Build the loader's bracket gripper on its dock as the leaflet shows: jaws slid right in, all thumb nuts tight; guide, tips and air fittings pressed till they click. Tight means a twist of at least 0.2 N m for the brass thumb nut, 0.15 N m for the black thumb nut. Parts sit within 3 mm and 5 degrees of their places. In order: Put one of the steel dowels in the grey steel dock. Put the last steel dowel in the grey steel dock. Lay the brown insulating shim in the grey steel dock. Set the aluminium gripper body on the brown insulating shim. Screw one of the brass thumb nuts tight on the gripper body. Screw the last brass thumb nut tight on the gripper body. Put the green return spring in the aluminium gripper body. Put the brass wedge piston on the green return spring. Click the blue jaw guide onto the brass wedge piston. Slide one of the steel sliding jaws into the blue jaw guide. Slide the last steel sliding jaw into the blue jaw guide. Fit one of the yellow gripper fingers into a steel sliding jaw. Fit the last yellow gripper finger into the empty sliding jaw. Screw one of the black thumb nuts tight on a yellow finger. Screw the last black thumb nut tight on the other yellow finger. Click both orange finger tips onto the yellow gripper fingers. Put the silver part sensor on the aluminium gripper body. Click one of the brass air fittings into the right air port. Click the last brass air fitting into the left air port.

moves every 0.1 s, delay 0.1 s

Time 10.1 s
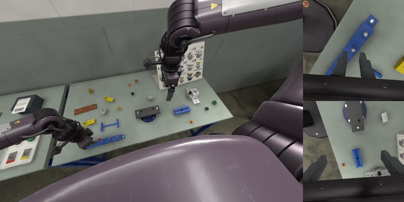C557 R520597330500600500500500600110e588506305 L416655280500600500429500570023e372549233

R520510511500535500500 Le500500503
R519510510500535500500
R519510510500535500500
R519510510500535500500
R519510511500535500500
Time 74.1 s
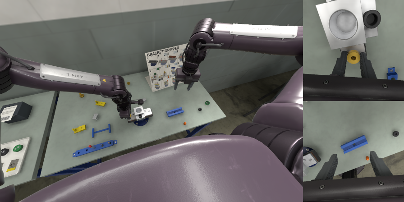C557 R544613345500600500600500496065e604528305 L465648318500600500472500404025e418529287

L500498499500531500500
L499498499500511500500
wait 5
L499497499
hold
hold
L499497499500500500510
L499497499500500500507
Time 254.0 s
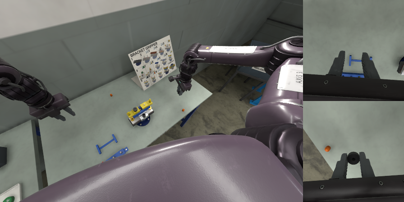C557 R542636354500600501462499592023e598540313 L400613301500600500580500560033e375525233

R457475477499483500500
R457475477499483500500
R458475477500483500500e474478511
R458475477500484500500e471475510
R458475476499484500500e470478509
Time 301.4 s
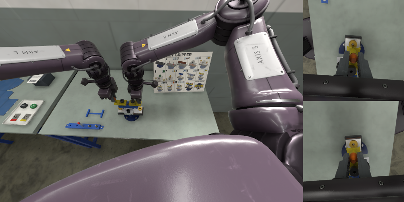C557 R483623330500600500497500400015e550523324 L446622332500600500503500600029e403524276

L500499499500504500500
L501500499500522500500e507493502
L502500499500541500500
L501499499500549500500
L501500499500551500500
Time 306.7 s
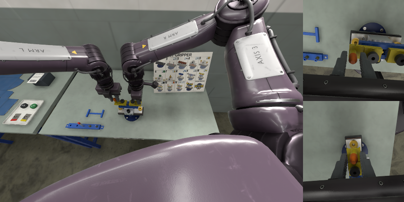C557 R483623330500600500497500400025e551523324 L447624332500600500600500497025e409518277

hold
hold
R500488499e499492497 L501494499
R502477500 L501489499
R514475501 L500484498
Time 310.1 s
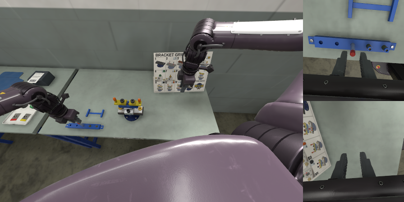C557 R544612344500600500497500400025e603523304 L386649307500600500600500495025e375542243

L500515499
L500510499
L501504499
L501501499
hold
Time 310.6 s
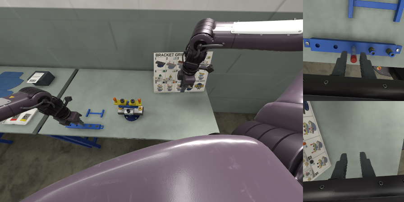C557 R544612344500600500497500400025e603523304 L387654307500600500600500495025e375544244

hold
L500499499500500500475
hold
hold
L501499499
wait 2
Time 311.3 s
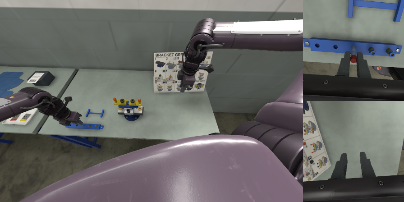C557 R544612344500600500497500400025e603523304 L386654307500600500600500495011e375544244

hold
hold
L500493499
L501485499
L506476500
L514471501
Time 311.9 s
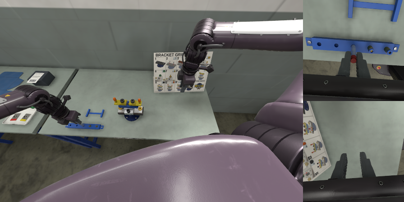C557 R544612344500600500497500400025e603523304 L388648307500600500600500495011e375542242

L527471504
L538475505e506488514
L544479507
L546481507
L547483506
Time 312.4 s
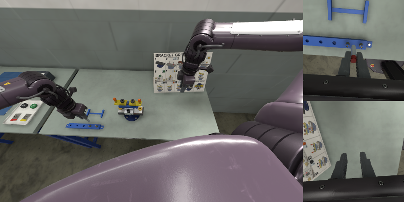C557 R544613344500600500497500400025e603524304 L407635310500600500600500495011e377537249

L546483507
L546483506
L546483506e519489528
L546483507e524480529
L546482507e527480528
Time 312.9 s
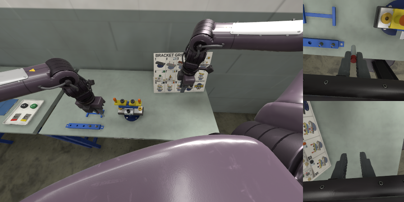C557 R544613344500600500497500400025e603524304 L433626315500600500600500495011e387531263

L545483506e527486526
L545483506e530483524
L544483507e532484523
L541485506e530491521
L534492504e524497517
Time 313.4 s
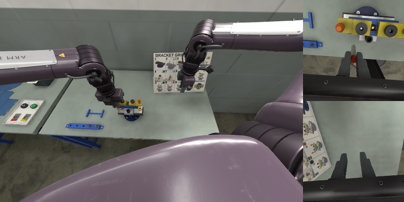C557 R544613344500600500497500400025e603524304 L460617319500600500600500495011e402523276

L523498503
L511502500
L502503499
hold
hold
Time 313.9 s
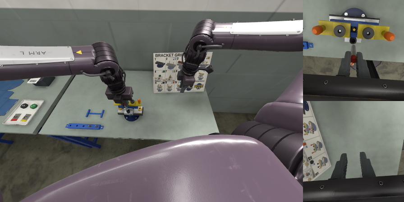C557 R544613344500600500497500400025e603524304 L464618320500600500600500495011e407523279

hold
hold
L500505501501499500500
L499511502
L498512502
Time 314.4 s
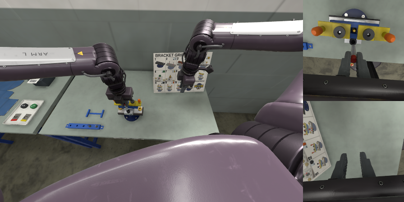C557 R544613344500600500497500400025e603524304 L464620321500600501600500496011e407525280

L499510502
L499508501
L500506499
L500506498
L499507498
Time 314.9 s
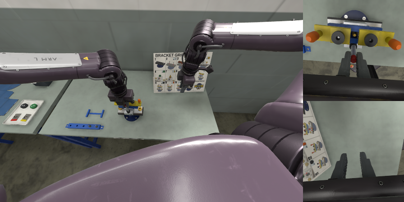C557 R544613344500600500497500400025e603524304 L464625322500600501600500496011e408527281

L500509499
L500510499
L499506499
hold
L499501498
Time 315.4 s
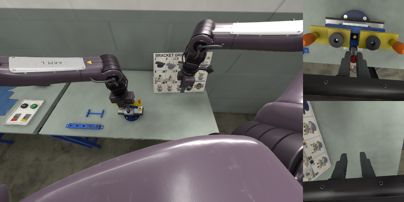C557 R544613344500600500497500400025e603524304 L464628322500600501600500496011e408529282

hold
L499501498500500500510
hold
hold
hold
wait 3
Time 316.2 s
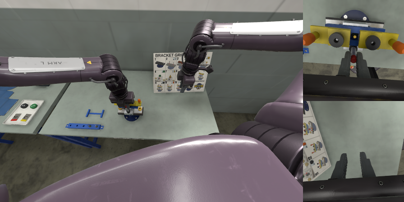C557 R544613344500600500497500400025e603524304 L464629322500600501600500496021e408529282

hold
L500499499
hold
hold
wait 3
L498500499
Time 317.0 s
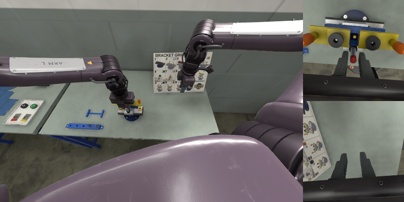C557 R544613344500600500497500400025e603524304 L464629322500600501600500496021e408530282

hold
hold
hold
L499492498
L499484498
L499480499
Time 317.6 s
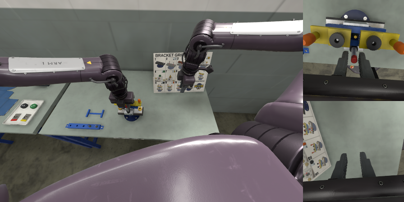C557 R544613344500600500497500400025e603524304 L464626322500600501600500496021e408528281

L498481498500498500500
L490488496504491500500
L480496495508483500507
L472500494511478501500e478499483
L469501492512475503500
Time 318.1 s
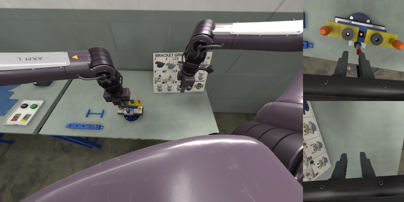C557 R544613344500600500497500400025e603524304 L456621320498599511598500519021e400525274

L468502491512474504500
L468503492512474505500
L467506492512474507500
L467509491511474508500e505493502
L467512490510474509500e514490509
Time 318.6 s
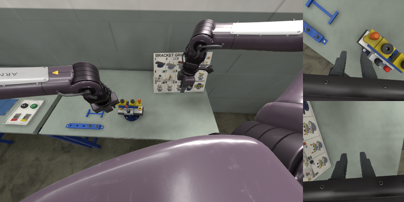C557 R544613344500600500497500400025e603524304 L440623317480594527580500560028e395525270

L466515490509474510500e520492515
L466520489508474510500e524500520
L466524488507474511500e531505525
L467528487505474512500e536510528
L467529486505474512500e535519526
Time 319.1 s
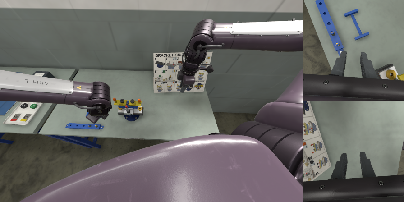C557 R544613344500600500497500400025e603524304 L421634311449583523541500591028e410526282

L469529487504475512500e525530521
L473529487502478511500e517536516
L481527490501486507500e513532511
L491524495500494503500
L497515498500498501500
